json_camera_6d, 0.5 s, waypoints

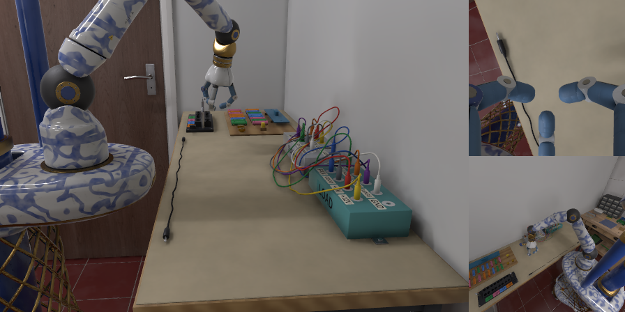R -65 -159 1237, -18 84 51, 71 47 -53, 28, tips 0 -22 133, 19 11 132, -19 11 132. Base. Camera 1215, 0 -95 -31
{"arm": {"position": [-0.065, -0.159, 1.237], "rotation": [0.686, -0.271, 0.675, 0.706, 0.471, -0.528], "gripper": 0.028, "thumb": [0.000, -0.022, 0.133], "index": [0.019, 0.011, 0.132], "middle": [-0.019, 0.011, 0.132]}, "base": [0.000, 0.000, 0.000]}

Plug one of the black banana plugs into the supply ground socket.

{"arm": {"position": [-0.168, -0.109, 1.296], "rotation": [0.971, -0.088, 0.223, 0.214, 0.736, -0.642], "gripper": 0.028, "thumb": [0.000, -0.022, 0.133], "index": [0.019, 0.011, 0.132], "middle": [-0.019, 0.011, 0.133]}, "base": [0.000, 0.000, 0.000]}
